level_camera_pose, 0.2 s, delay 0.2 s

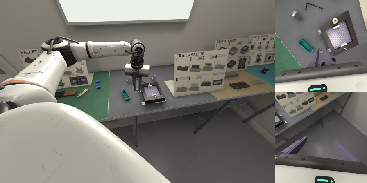R 416 189 -70, 30 83 47, 80 5 -59, 128. L -2 414 440, 0 100 1, 99 0 -15, 20. Base. Head 36 45. Camera 513, 0 71 71, 100 0 0
R604547233530583547580505441128 L499604360500600501599500485020 B500500500 E500500

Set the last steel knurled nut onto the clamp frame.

L518601353500600500577500564000 E499500
